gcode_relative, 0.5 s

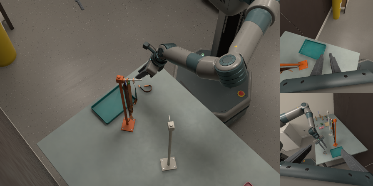R 652 -190 1304, -1 79 -61, 94 -20 -27, 128. L 606 46 959, 35 -38 -86, -82 -57 -8, 26. Camera 1094 870 2474, -25 -43 -87, -82 57 -5

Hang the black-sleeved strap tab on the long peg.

T2 G91 G1 X-2.8 Y-5.3 Z-67.6 A-2.7 B2.2 C-19.0 S25.8
